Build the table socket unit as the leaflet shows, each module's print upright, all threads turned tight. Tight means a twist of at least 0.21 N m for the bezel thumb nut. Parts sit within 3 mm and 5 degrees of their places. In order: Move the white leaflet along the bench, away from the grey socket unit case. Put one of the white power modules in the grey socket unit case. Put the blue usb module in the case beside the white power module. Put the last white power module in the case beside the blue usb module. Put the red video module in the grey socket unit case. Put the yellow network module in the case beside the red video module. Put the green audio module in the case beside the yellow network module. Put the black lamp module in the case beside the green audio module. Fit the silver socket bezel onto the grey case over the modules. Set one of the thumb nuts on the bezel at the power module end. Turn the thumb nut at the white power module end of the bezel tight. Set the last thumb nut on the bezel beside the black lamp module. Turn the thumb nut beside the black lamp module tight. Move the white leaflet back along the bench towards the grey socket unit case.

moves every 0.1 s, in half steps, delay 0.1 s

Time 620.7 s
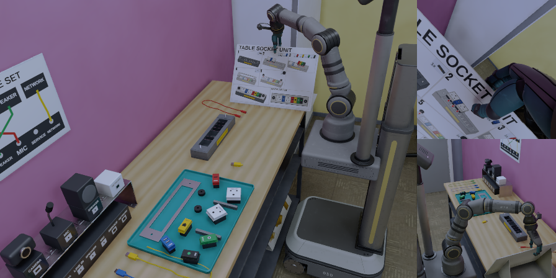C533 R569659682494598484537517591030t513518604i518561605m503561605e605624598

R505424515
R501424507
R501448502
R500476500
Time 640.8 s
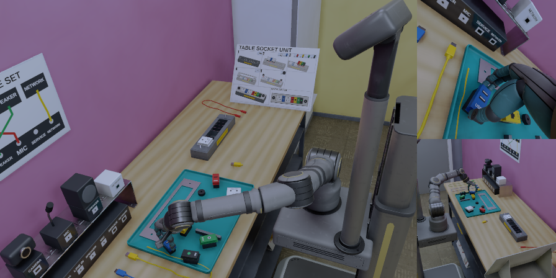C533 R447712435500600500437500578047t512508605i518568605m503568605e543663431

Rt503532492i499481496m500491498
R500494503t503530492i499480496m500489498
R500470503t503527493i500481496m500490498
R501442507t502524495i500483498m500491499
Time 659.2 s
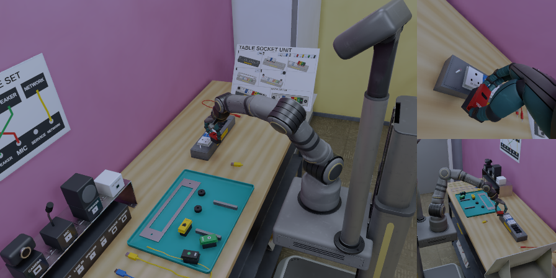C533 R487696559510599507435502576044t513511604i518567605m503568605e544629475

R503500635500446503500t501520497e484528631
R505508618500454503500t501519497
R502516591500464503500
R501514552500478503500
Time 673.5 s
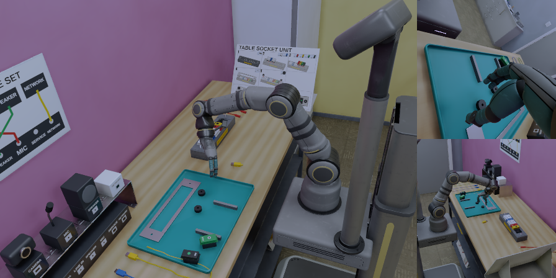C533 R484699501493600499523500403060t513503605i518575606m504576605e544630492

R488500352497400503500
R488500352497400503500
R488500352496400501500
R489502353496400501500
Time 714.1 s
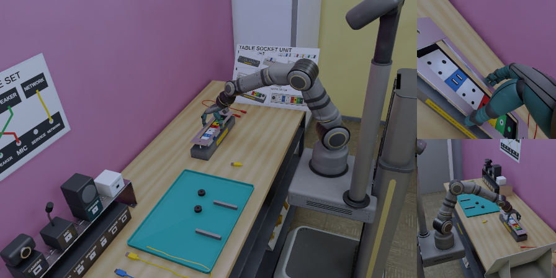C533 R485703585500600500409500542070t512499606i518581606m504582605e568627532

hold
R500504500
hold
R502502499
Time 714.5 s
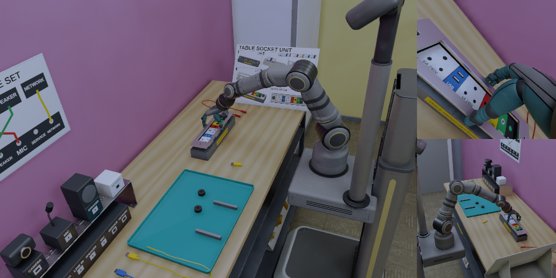C533 R485705585501600503410500543070t512499606i518581606m504582605e567628531

R503502500500502500500
hold
R503502503500500500500
R500504503500498500500
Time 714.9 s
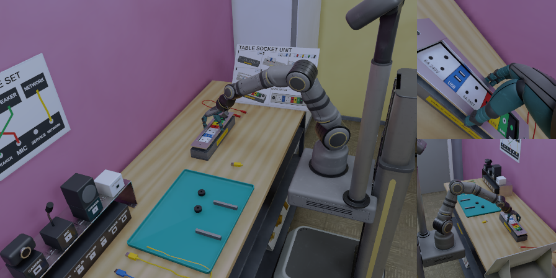C533 R486705585501600503410500544070t512499606i518581606m504582605e567628531

R498504504500496500500
R497502503500498500500t502537498i498473500m500490501
R498502501500502500500
R500502500
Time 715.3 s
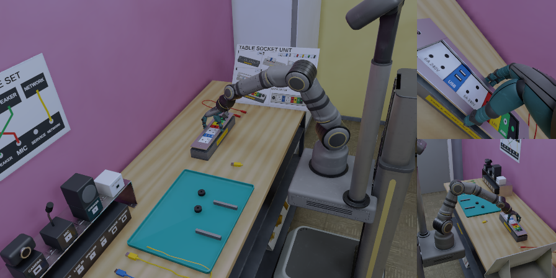C533 R485706585501600503409500542070t513499606i518581606m504582605e567628532

R500504500500504500500e495502491
R503504500500500500500e495502494
R503506500
R501508502
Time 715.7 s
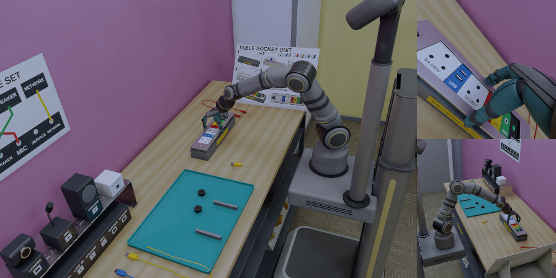C533 R485707585502600503410500544070t512499606i517581606m504582606e566628530

R500510503
hold
hold
hold
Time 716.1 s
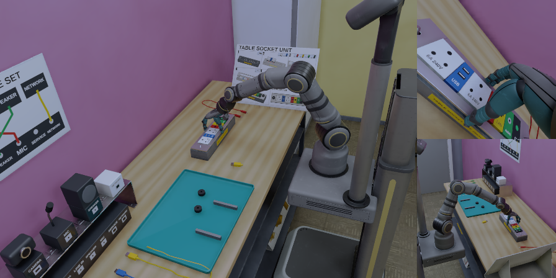C533 R485709585502600504410500543070t513499606i517581606m504582606e565629531

Rt501531499i500479501m500489500
Rt501527500i500481502m500490500
Rt501518501i501491501m500495500
Rt500502500i502501500m501502500
Rt500492498i502505499m502506499
Rt500491498m501507499
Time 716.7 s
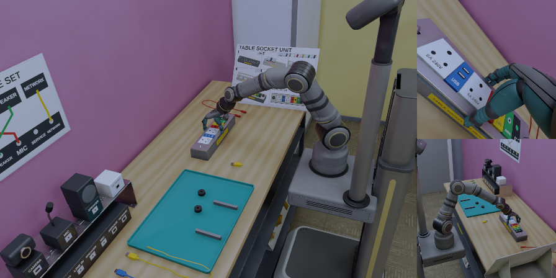C533 R486709585501600504410500543073t513498605i519584606m504584606e566628531

Ri501504498
hold
hold
R499476498t500502501i500499500m500497500
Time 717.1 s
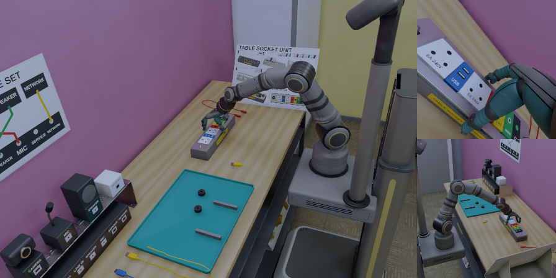C533 R486709585501600504410500543081t513490603i520586605m505590605e565629531

R497452490498494501500t500508501i500494500m500491500
R494446453498472501500t500511501i500491499m500487500
R488460413499450498500t500512501i500493499m500487500
R484478380499434498500i500492499m500488500
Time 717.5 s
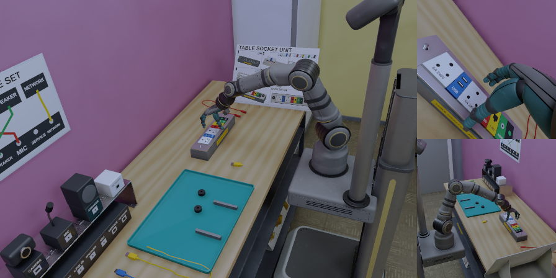C533 R485701580501600503406500533069t513497604i520577606m505579605e569627530

R481490367497428500500t500506499i500489500m500488500
R480496362497424500500t500503498m500495500
R480500362497424500500t500507499i500495500m500495500
R478500364497424500500t500499500m500499500
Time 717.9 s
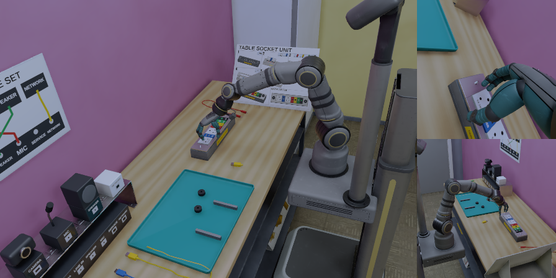C533 R482699558500600503400500494050t513505605i520567605m505568605e574625530

R478500364497424500500t500509500i500495499m500493499
R480500362497424500500t500502500i500499500m500498500
R480500362497424500500t500504500e456522482
R480502362496424498500t500505499i500499500m500499500
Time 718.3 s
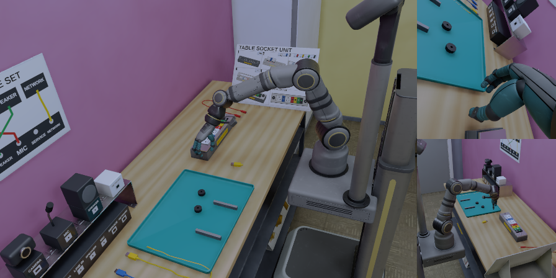C533 R477699529499600502419500442040t513511605i520564605m505564605e570626529

R480504362497424497500t501516497i500492499m500493498
R482516371499428498500t500502500i500499500m501500500
R482532384499434498500i500503501m500503501
R488548418497454500500
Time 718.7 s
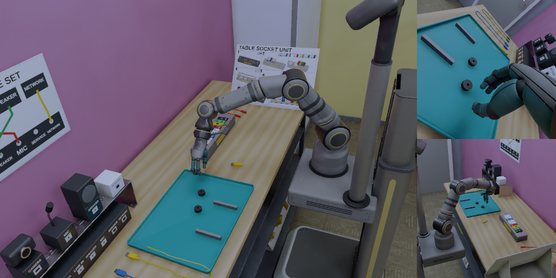C533 R474701503500600501455501411029t513519604i520561605m505561604e560632525

R494554456497476500500i500503500
R500538487498492501500
hold
R500504503
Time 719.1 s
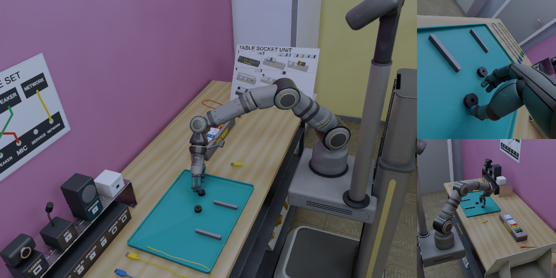C533 R472709495500600500471500404037t513515605i520565605m505565605e552639523

R500500503
hold
R501500502
R501516502500496500500
R500530500500494500500
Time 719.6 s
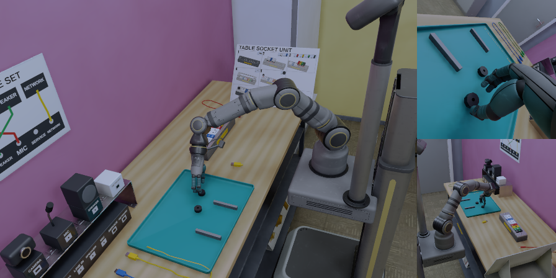C533 R472710495500600500470500404038t513515605i520565605m505565605e552639523

R498538501500494500500
R498532501
R501520502
hold
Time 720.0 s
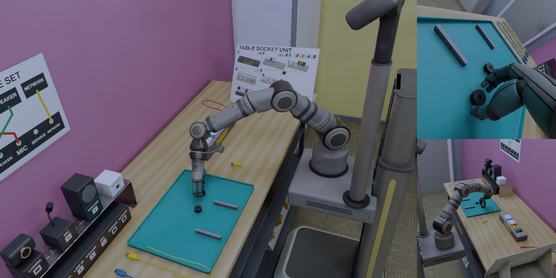C533 R472716495500600500474500404038t513515605i520565605m505565605e549642523

hold
hold
Rt500503500i500497500m500497500
Rt500509500i500492500m500491500
Rt500512500i500488500m500488500
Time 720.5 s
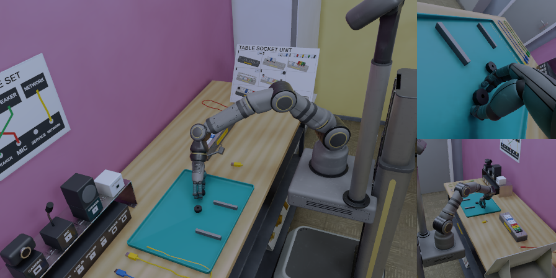C533 R472717495500600500474500404038t513515605i520565605m505565605e549642523

Rt500503500i500499500m500498500
Rt501510497i500496499m500496498
Rt502520493i499493497m500492496
R500494503t502524491i499488496m500488495
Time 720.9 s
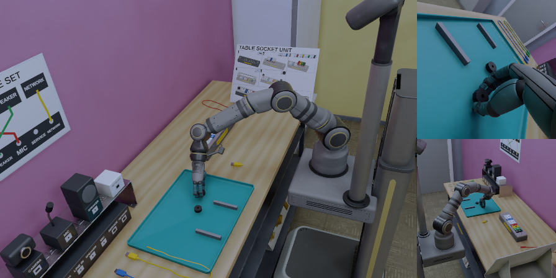C533 R472717495500600500474500404023t513522605i520558605m505558605e549642523

R500470503
R500442506i498487496m500487495
R498408520i498488497
R497396542e516482507
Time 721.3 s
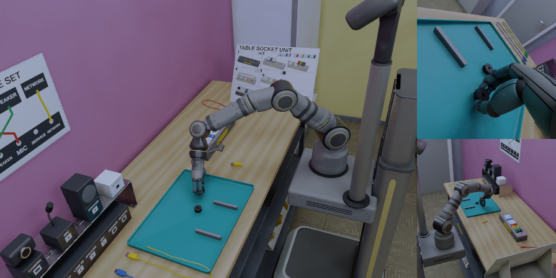C533 R472714495500600500474500404019t513525604i521557605m505557605e550640524

R492422583499498498500
R489462617499496498500
R487490642500494500500
R489498647500494500500
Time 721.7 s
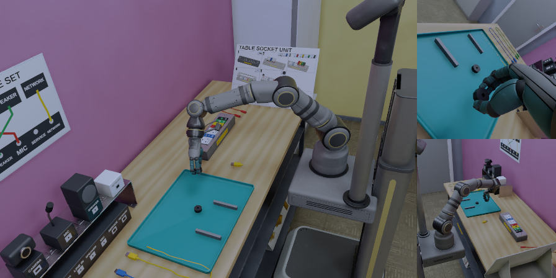C533 R471698508500600500475500403019t513525604i521557605m505557605e551639528

R489500647500494500500
R489502641
R491506618500496500500
R493508587
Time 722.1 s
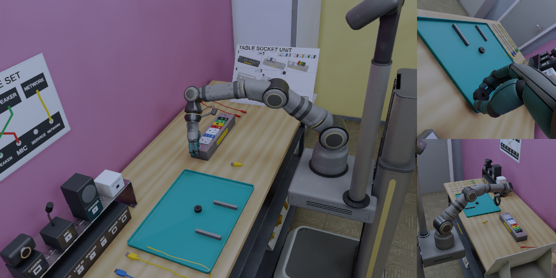C533 R469698532500600500478500402019t513525604i521557605m505557605e546647539

R498508549
hold
R501500504
hold
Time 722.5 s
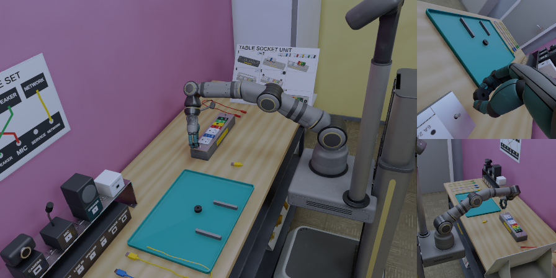C533 R468699547500600500479500402019t513525604i521557605m505557605e543654545

hold
B500499500
B500491500
B500480500
B500474501
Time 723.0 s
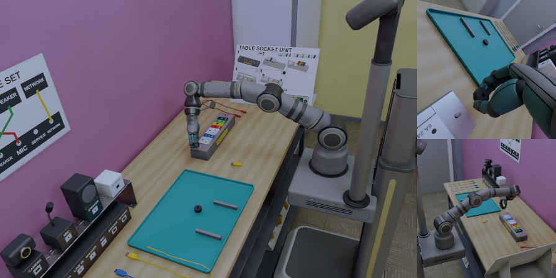C533 R468699547500600500479500402019t513525604i521557605m505557605e543654546

R501498504 B500479501
hold
hold
hold
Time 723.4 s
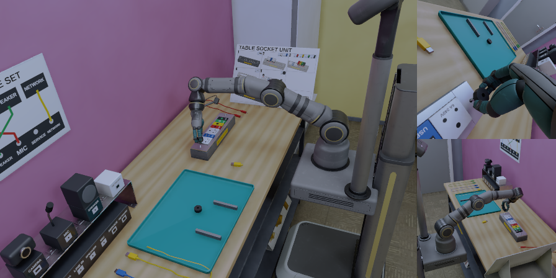C533 R472699556500600500480500402019t513525604i521557605m505557605e547654554

hold
hold
hold
hold
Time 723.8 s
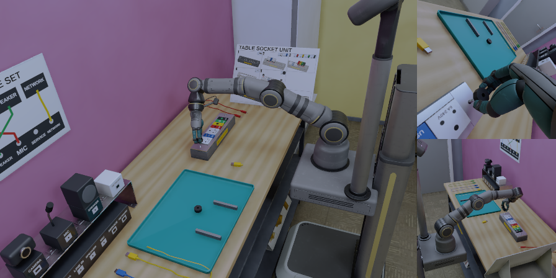C533 R471699555500600500480500402019t513525604i521557605m505557605e546654554

R501510502
R500518503
R500518503
R500510503
R501506502
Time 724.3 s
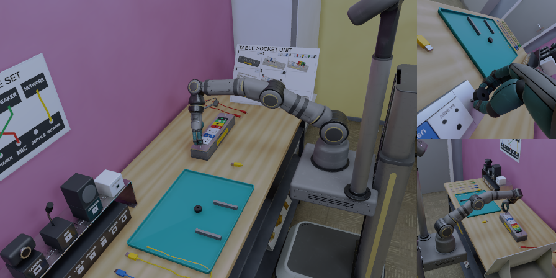C533 R471702555500600500480500402019t513525604i521557605m505557605e546654554

R501504502
R500504500
Rt503522492i498488496m499488496
hold
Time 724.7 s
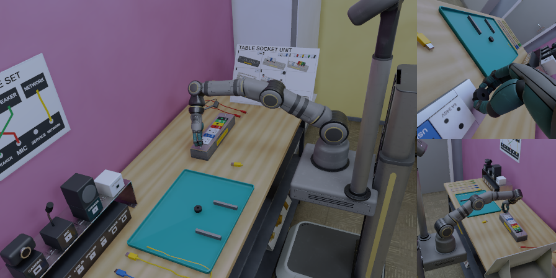C533 R471703555500600500480500402019t513525604i521557605m505557605e546654554

R503500500
R501502502
R501504502
hold
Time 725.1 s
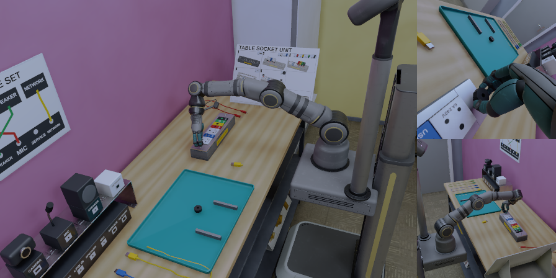C533 R471704555500600500480500402019t514524604i521556605m504556605e546654553

hold
hold
R500502500
R502506499
R502508499
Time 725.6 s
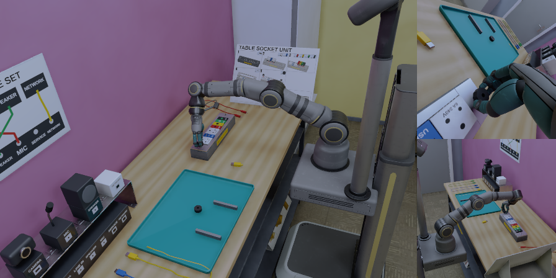C533 R471704555500600500480500402019t514524604i521556605m504556605e546654554

R502504499500502500500
R502502499500514500500
R502502499500530500500
R502502499500554500500
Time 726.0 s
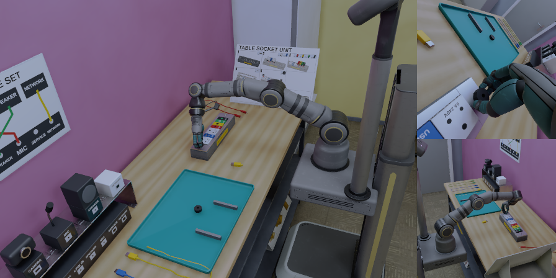C533 R471705555500600500477500403019t514524604i520556605m504556605e547653553

R502502499500576500500
R502502499500598500500
R502502499500614500500
R502502499500622500500t502523491m501490496
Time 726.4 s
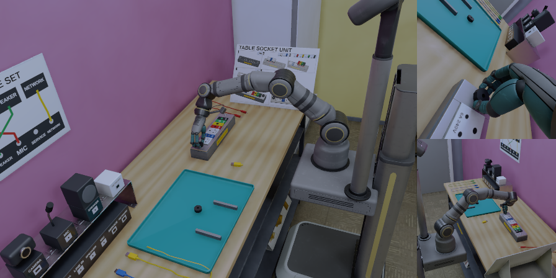C533 R471705555500600500444500417019t514524604i520556604m504555605e555640548

R502502499500622500500e552454429
R502502499502616499500
R502504499502612499500
R500504500500608500500
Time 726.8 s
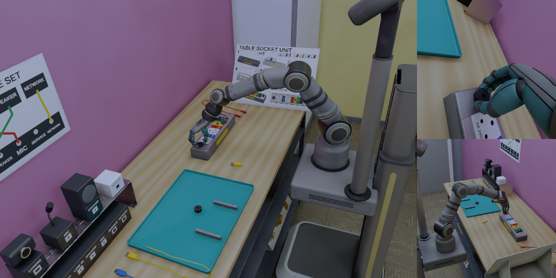C533 R471705555500600500402500479019t512524604i521556604m505556605e566631536

R500502500501600502500
R500500500501568502500
R500500500501534502500
Rt505522492i497489497m499488495
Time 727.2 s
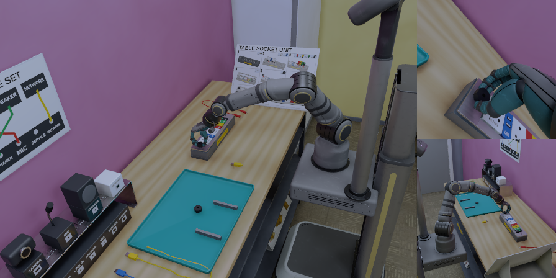C533 R471705554500600500412500547019t511525604i521556604m506557605e566634519

hold
hold
R498500501502490499500t502512497i499494499m500494498
R501498502500478500500t499500500i501500500m501500500
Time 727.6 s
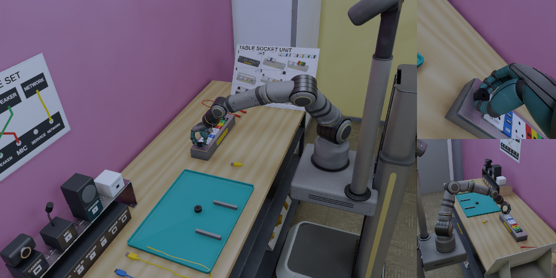C533 R471705554500600500414500551019t513524604i520556605m505556605e565634517

R501500502500458500500t499499500i501501500m501501500
R501500502499438498500t499499500i500501500m501502500e508476572
R500498503499414498500t499498500i500502500m500502500
R500496503500398500500t499497500i500502500m500502500
